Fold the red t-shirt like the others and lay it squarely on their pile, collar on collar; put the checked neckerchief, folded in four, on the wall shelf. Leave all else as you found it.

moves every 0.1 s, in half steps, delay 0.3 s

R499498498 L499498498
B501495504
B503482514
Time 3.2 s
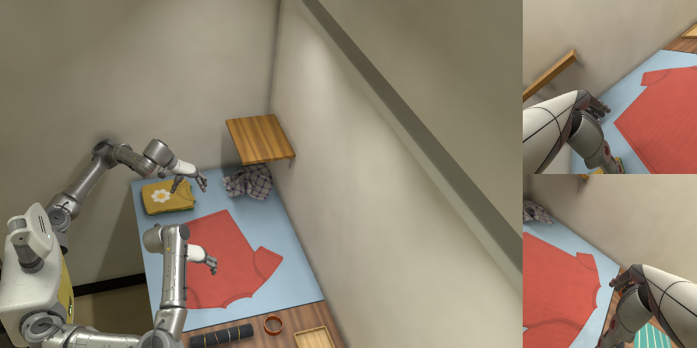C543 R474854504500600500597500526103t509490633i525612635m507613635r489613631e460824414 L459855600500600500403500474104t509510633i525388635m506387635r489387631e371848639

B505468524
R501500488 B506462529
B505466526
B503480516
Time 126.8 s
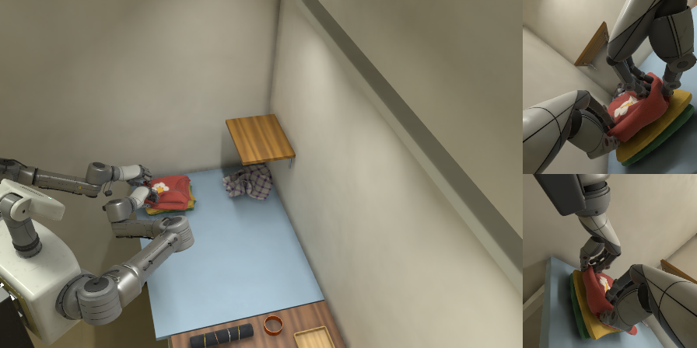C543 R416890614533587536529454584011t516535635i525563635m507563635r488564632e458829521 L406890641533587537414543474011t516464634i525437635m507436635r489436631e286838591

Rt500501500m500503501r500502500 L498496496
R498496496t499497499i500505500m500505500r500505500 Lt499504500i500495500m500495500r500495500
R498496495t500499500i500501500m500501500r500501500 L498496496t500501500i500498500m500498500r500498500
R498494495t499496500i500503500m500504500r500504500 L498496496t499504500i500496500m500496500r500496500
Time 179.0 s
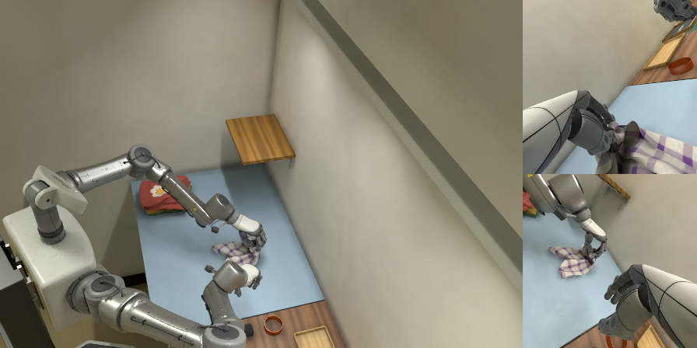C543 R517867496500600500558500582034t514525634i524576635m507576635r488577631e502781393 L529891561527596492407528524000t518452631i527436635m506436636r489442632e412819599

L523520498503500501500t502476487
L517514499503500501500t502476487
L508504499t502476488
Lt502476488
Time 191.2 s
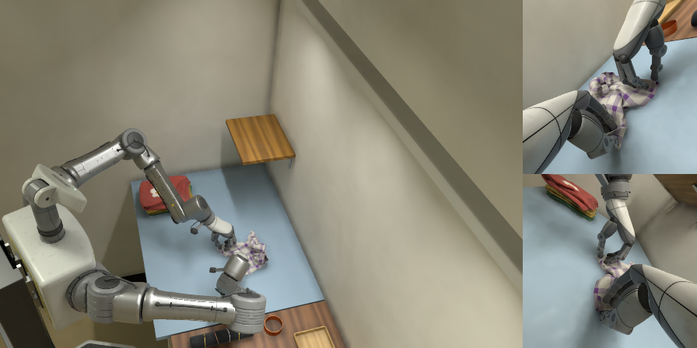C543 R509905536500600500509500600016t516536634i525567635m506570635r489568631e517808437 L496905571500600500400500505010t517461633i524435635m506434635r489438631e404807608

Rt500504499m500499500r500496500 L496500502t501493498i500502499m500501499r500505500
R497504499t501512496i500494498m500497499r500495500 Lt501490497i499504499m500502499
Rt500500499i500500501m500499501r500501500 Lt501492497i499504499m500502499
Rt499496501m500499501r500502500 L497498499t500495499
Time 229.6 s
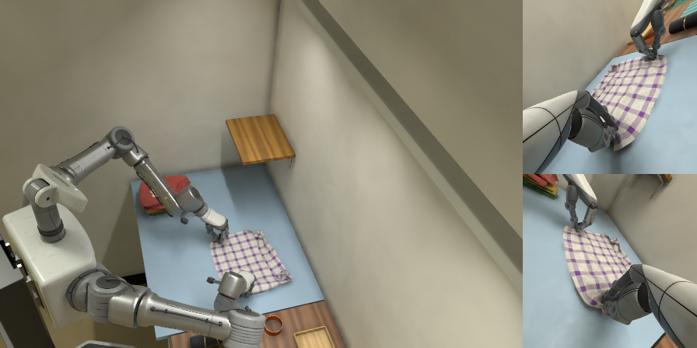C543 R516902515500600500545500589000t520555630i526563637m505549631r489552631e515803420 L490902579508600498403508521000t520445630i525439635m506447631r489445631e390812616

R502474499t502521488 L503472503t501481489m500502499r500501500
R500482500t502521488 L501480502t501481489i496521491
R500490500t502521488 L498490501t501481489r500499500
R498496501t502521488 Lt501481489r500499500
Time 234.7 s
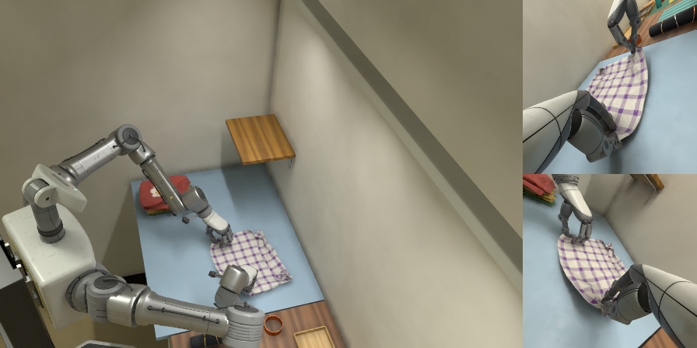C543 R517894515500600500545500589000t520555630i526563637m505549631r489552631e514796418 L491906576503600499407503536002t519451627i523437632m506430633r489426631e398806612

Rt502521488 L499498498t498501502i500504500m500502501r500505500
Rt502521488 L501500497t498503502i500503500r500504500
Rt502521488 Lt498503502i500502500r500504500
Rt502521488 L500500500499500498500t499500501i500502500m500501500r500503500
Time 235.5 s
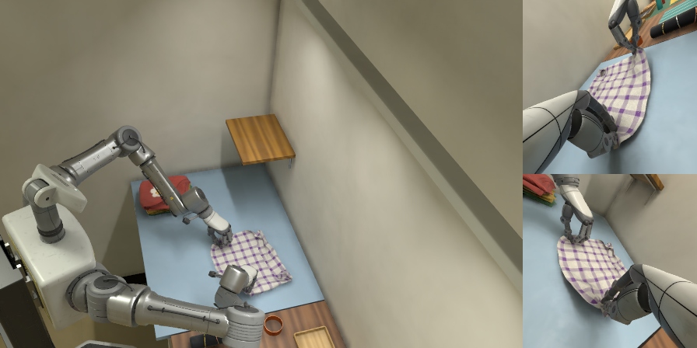C543 R517894515500600500545500589000t520555630i526563637m505549631r489552631e514796418 L492905576505600498407505536000t518453631i524440633m506436633r489437631e398807612

Rt502521488 L501498497499500498500t501481491i499512495m500506498r500501500
Rt502521488 Lt501483492i498512495m500506498r500502500
Rt502521488 L500498500t501483492i498513495r500503500
Rt502521488 Lt501483492m499506498
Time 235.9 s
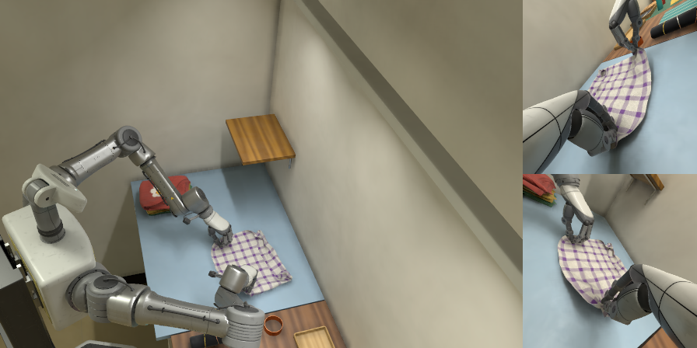C543 R517894515500600500545500589000t520555630i526563637m505549631r489552631e514796418 L492905575505600498407505536000t519449629i524441633m506439633r489439631e398807612

Rt502521488 Lt501482491i497515494m499507498
Rt502521488 Lt501483491i496516493r500502500
Rt502521488 L497500499t501483491i496517493m500506498
Rt502521488 Lt501483491
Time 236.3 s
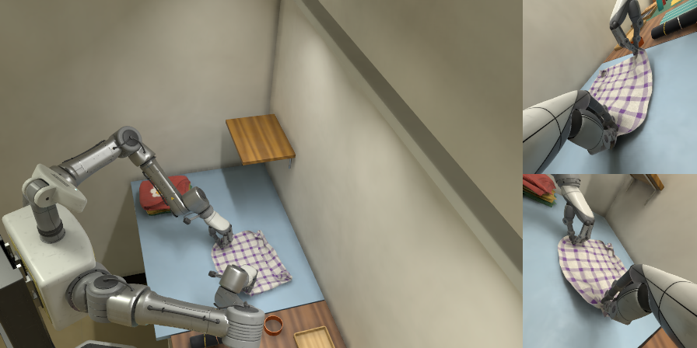C543 R517894515500600500545500589000t520555630i526563637m505549631r489552631e514796418 L493905575505600498407506536000t519447629i526440634m506440633r489442631e398808612

Rt502521488 Lt501483491r500501500
Rt502521488 Lt501482491i497518492
Rt502521488 Lt501482491r500501500
Rt502521488 Lt501482491i497519492
Rt502521488 Lt501482490m500502499
Rt502521488 Lt501482490r500501500
Rt502521488 Lt501482490
Rt502521488 L498498501t501482490
Rt502521488 L497490503t501482490
Rt502521488 L498480505t501482490
Rt502521488 L496470506t501482490
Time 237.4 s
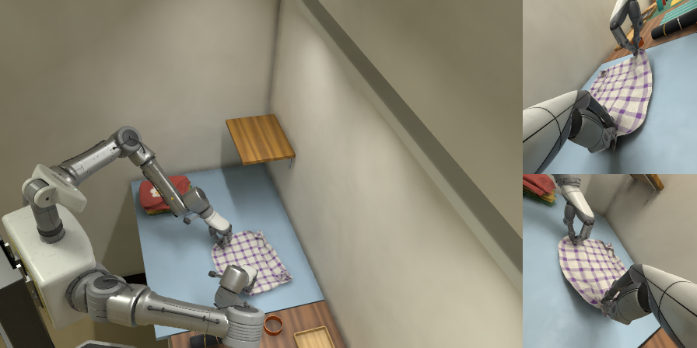C543 R517894515500600500545500589000t520555630i526563637m505549631r489552631e514796418 L493905575506600498407506536000t520446629i524439635m506447631r489445631e398808612

R497498499t502521488 L497464508t501482490
Rt502521488 L497464508t501482490
Rt502521488 L497466508t501482490i497520491
Rt502521488 L497472508t501482490
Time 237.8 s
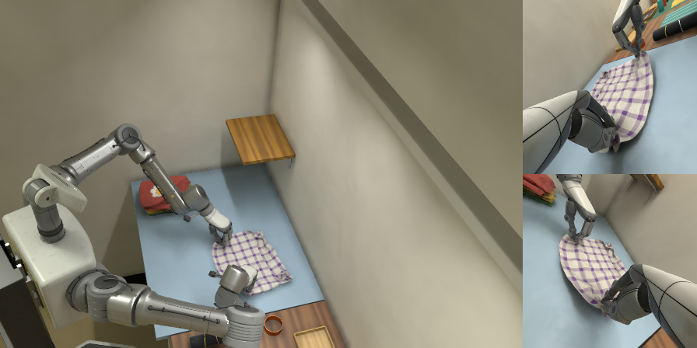C543 R517894515500600500545500589000t520555630i526563637m505549631r489552631e514796418 L493901576506600498407506536000t520446629i524439635m506447631r489445631e398802612

Rt502521488 L496478506t501482490
Rt502521488 L496486502t501482490m500501500
Rt502521488 Lt501482490i501521491
Rt502521488 Lt498512505i505500500m501493504
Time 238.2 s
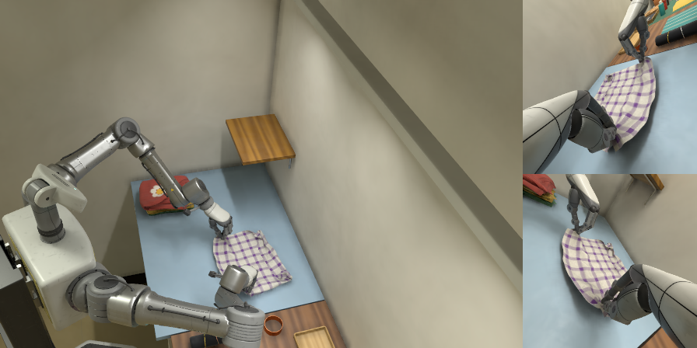C543 R517894515500600500545500589000t520555630i526563637m505549631r489552631e514796418 L493894578506600498407506536000t520446630i520438635m506448631r489445631e397796612

Rt502521488 Lt498509505i505503500m501496504r500504500
R498494501t502521488e501492508 L496496502t498512505i503503500m501493504r500495500
R502480504502500499500t502521488e500486509 L492488506496498500500t498508502m500495502r500494500
R503468507504500498500t502521488e498484501 L485478511494498501500t499505500i500499500m500496500r500492500
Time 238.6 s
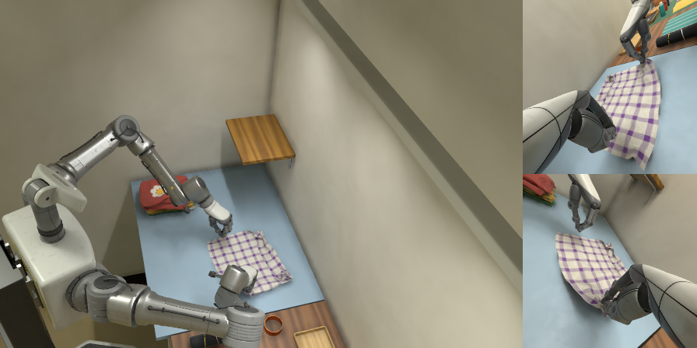C543 R517894515500600500545500589000t520555630i526563637m505549631r489552631e514796418 L493893578505600498407506536000t519448631i523437636m506446633r489445631e397795612

R503458507505500498500t502521488e497480497 L481472515492498501500t500503500
R505454506505500498500t502521488 L481470517492496501500i500499500
R506450508505500498500t502521488 L482468519491496504500t500503500i500498500m500497500r500498500
R509446511505500498500t502521488 L478470519491496504500r500498500
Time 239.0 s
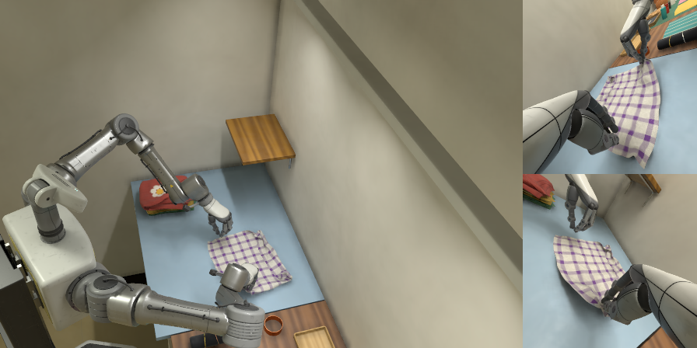C543 R518891516501600501545499589000t520555630i526563637m505549631r489552631e514793418 L492891579505600495406507535002t517458634i525440636m507440635r489440631e396792612

R511442510506500495500t502521488 L480466518490494502500t499503500i500496500m500496500r500496500
R507440510506500495500t502521488 L480468518488494503500i500498500m500499500r500498500
R507436510507500497500t502521488 L482468514487494506500t499504500i500496500m500497500r500496500
R509432509507500497500t502521488 L485468511486494504500t500502500i500498500m500498500r500498500e510460483
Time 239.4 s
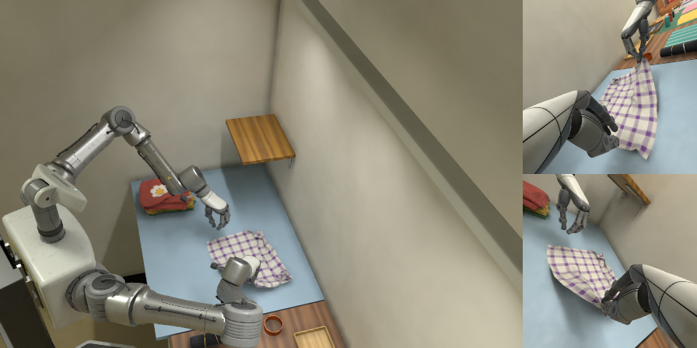C543 R520880518502600506545494589000t520555630i526563637m505549631r489552631e513788415 L488885583504599489405507532007t517461634i525438636m507437635r489437631e394783612

R509430509509500496500t502521488 L489470505486494502500t499504500i500496500m500496500r500496500e504474489
R507428510508500494500t502521488i495475489 L491474504486494502500t500501500i500499500m500498500r500499500e503482492
R507426510508500494500t502521488 L491474504483494501500t499504500i500496500m500496500r500496500e501484493
R509426509509500496500t502521488 L492474501480494500500t500502500i500499500m500499500r500499500
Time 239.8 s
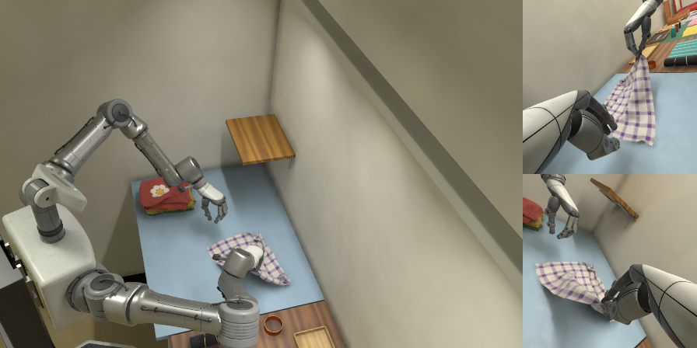C543 R522867521505599511545488588000t520555630i526563637m505549631r489552631e511782412 L485878586502598480404508527014t516465634i525434636m507434635r489433631e393774610

R506424508509500496500t502521488e486466493 L492474501479492498500t499504500i500496500m500496500r500496500
R506424508511500495500t502521488 L494474501479492498500t500501500i500499500m500499500r500499500
R503422507510500493500t502521488 L492476501479492498500t499504500i500496500m500496500r500496500e489508509
R505422506510500493500t502521488 L493476503479492498500t500501500i500499500m500499500r500499500e484514514
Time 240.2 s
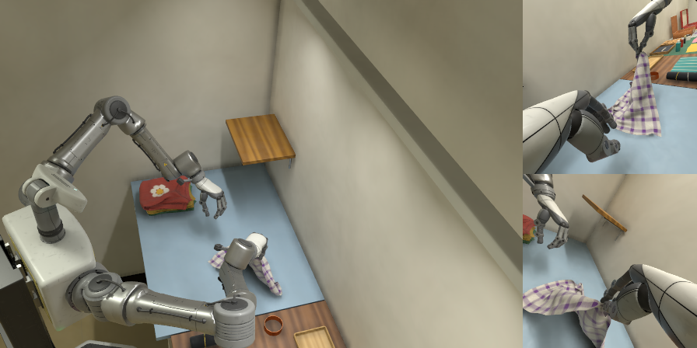C543 R525850523509598518544480587000t520555630i528563637m505549631r489552631e507773408 L483871586503594466403511520021t515468634i525431636m507431635r489430631e390770610

R505424506512500492500t502521488 L493478503482492499500t499505500i500495500m500495500r500496500e481520517
R505424506513500494500t502521488 L494478501482494499500t500501500i500499500m500499500r500499500e483524516
R502426505511500495500t502521488 L494482501479494498500t499504500i500496500m500496500r500496500e488520512
R502426505510500493500t502521488 L494482501479492498500t500501500i500499500m500499500r500499500e491514509
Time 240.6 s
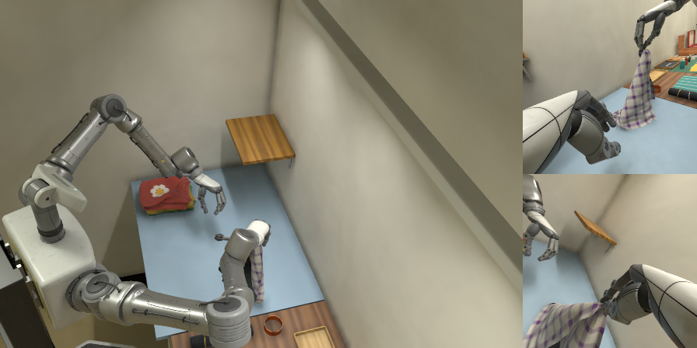C543 R527835525513596525543472586000t520555630i528562637m505549631r489552631e504769405 L483867586506589454402514513027t515471634i525428636m507428635r489427631e387771612

R503428503512500492500t502521488 L495484502482492499500t499504500i500496500m500496500r500496500e488520512
R503430503511502495500t502521488 L496486500482494499500t500501500i500499500m500499500r500499500e484526514
R502432504511502495500t502521488 L496488502482494499500t499504500i500496500m500496500r500496500
R500436504510500493500t502521488 L495490502483494497500t500501500i500499500m500499500r500499500
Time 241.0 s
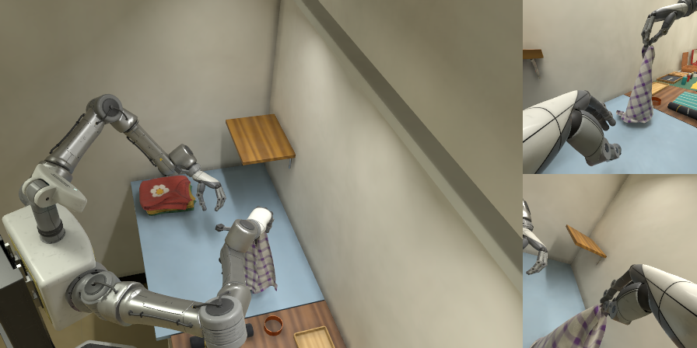C543 R528818527517593534542462583000t520555630i528562637m505549631r489552631e500765401 L482862586510580441401516505034t514474634i525424636m507424635r489424631e381775616

R501440502508500494500t502521488 L496490502486494498500t499504500i500496500m500496500r500496500
R501442502509500496500t502521488 L496492500487494499500t500501500i500499500m500499500r500499500
R500446500509500496500t502521488 L496492500487494499500t499504500i500496500m500496500r500496500
R500452500507500497500t502521488 L496496502487496499500t500501500i500499500m500499500r500499500
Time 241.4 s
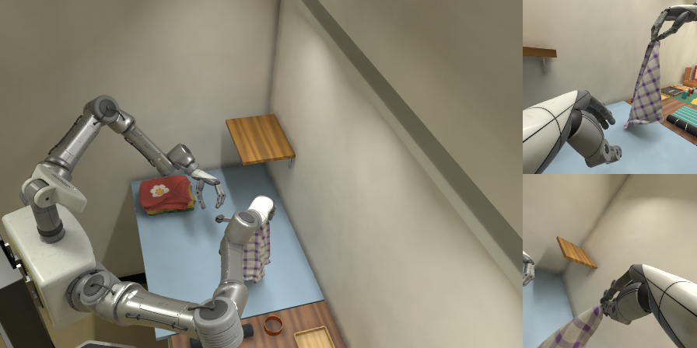C543 R529805528521589540541455580000t520555630i528562637m505549631r489552631e499763399 L482860586513573433401517499040t514477634i525421636m507421635r489421632e379778618

R498456501507500497500t502521488 L498498501488496499500t499503500i500497500m500497500r500497500
R498464501505500496500t502521488 L497498499491496500500
R498480501t502521488
R497492499t502521488
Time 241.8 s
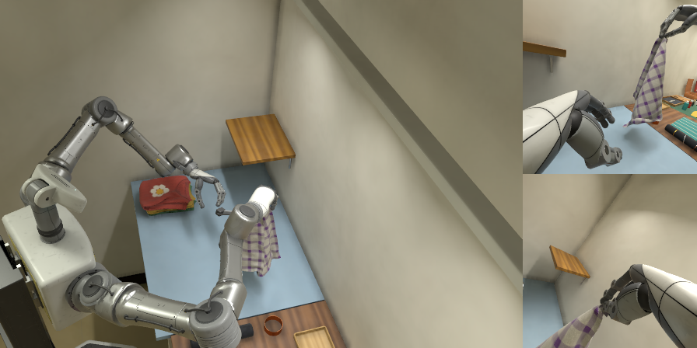C543 R530794528523586545539449577000t520555630i528562637m505549631r489552631e497761397 L481858586516566427402517494046t514480634i525418636m507418635r489418632e377781619

Rt502521488 L497498499499500498500
Rt502521488
Rt502521488
Rt502521488
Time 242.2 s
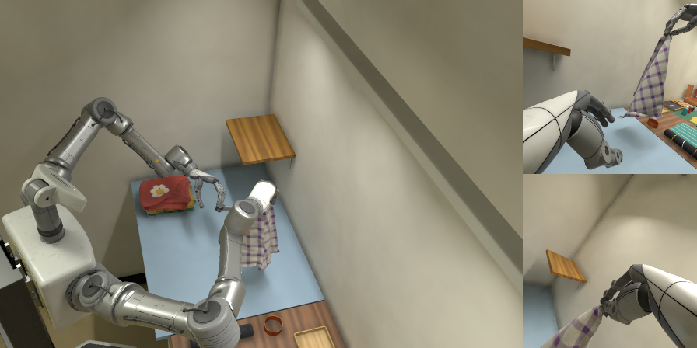C543 R530789529524585547538447576000t520555630i528562637m505549631r489552631e496761397 L481858586518563425402517491049t513482634i525416636m507416635r489416632e376782620

Rt502521488
Rt502521488
Rt502521488
Rt502521488
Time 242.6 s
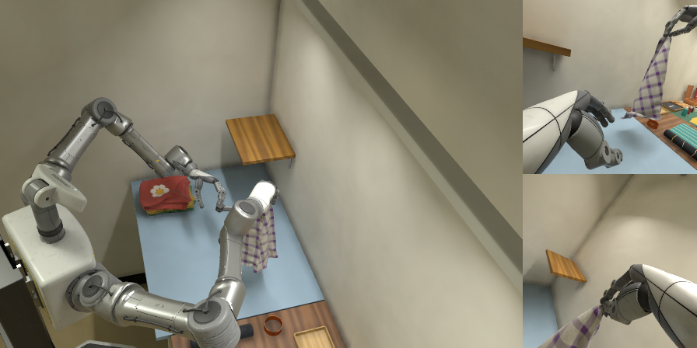C543 R530789529524585547538447576000t520555630i528562637m505549631r489552631e496761397 L481858586518563424402518491049t513482634i525416636m507416635r489416632e376782620

Rt502521488
Rt502521488r500499500
Rt502521488
Rt502521488
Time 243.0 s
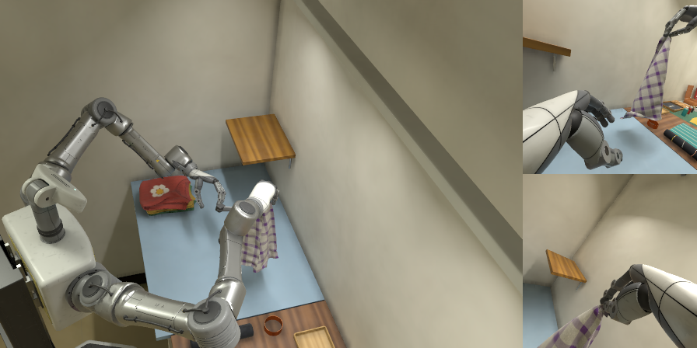C543 R530790529524585547538447576000t520555630i528562637m505549631r489552631e496761397 L481858586518563424402518491049t513482634i525416636m507416635r489416632e376782620

Rt502521488
Rt502521488
Rt502521488
Rt502521488
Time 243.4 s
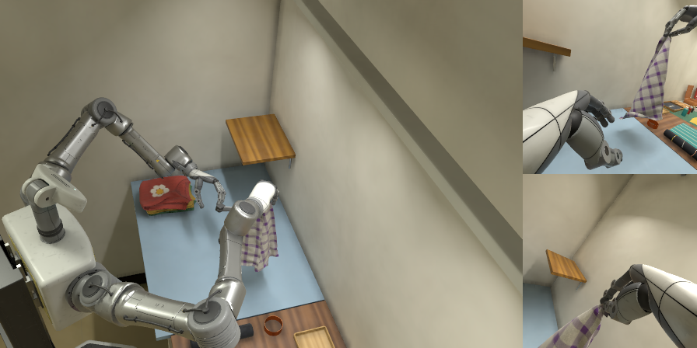C543 R530790529524585547538447576000t520555630i528562637m505549631r489551631e496761397 L481858586518563424402518491049t513482634i525416636m507416635r489416632e376782620

Rt502521488
Rt502521488
Rt502521488
R497498499500496500500t502521488e498492505
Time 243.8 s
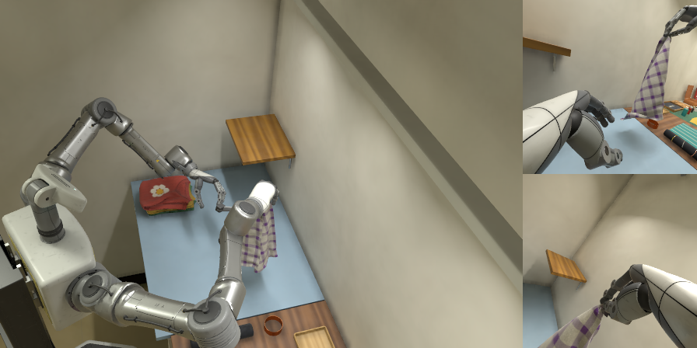C543 R530790529524585547538447576000t520555630i528562637m505549631r489551631e496761397 L481858586518563424402518491049t513482634i525416636m507416635r489416632e376782620

R496498500500490500500t502521488
R496496500498484501500t502521488
R497496499498482501500t502521488
R496496500497478499500t502521489
R496498500496476500500t502520489
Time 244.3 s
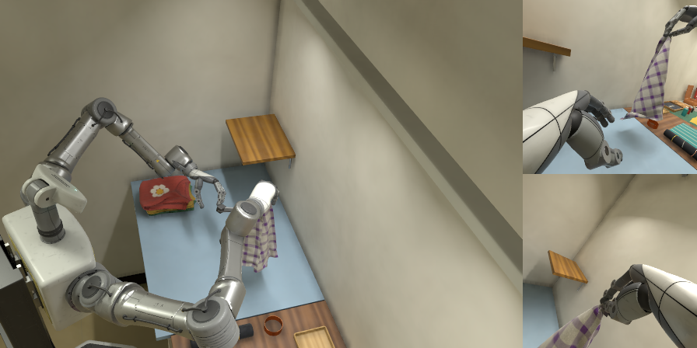C543 R530790529522585548535447578000t520555630i528562637m505549631r489551631e495759397 L481858586518563424402518491049t513482634i525416636m507416635r489416632e376782620

R498496501496476500500t502520489e487458521
R498496501497478499500t502520489
R497498499497480499500t502520489
R494500501496478500500t502520489
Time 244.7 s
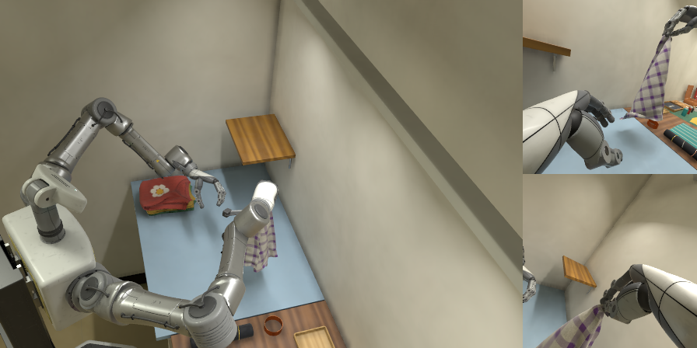C543 R530790529514586549521449584000t520556630i528561637m505549631r489551631e493753398 L482858586518563424402518491049t513482634i525416636m507416635r489416632e376782620

R494500501496474500500t502520488
R494498501496470500500t502520488
R492496501496466502500t502520489
R492496501496466502500t502520489
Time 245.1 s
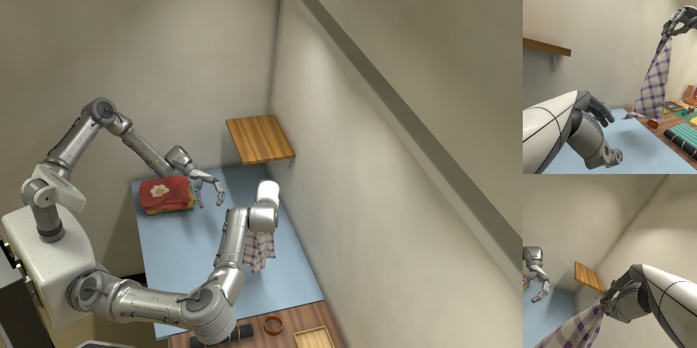C543 R529789529507587549509451586000t520556630i528561637m505549631r489551631e494754400 L481858586518563424402518491049t513482634i525416636m507416635r489416632e376782620

R495498502496468500500t502519489
R495498502496468500500t502519489
R495498502496470502500t502519489e532534543
R495498502496470502500t501519489
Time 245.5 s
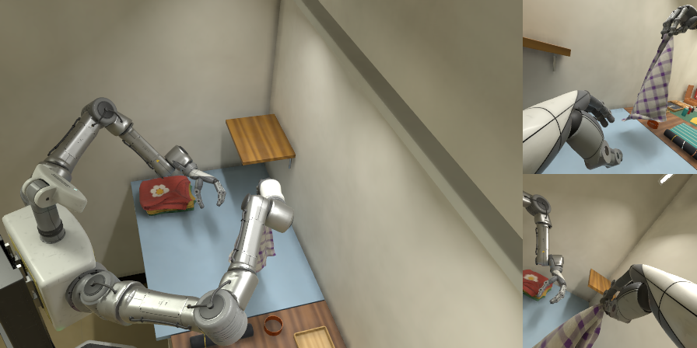C543 R528789529495588547486453587000t520557630i528562637m505549631r489551631e502762406 L482858586518563425402518491049t513482634i525416636m507416635r489416632e376782620

R496500500496472500500t501519489e529536546
R496498502496476500500t501519489
R496500502496478500500t501519489e525532546
R495498502496478500500t501519489
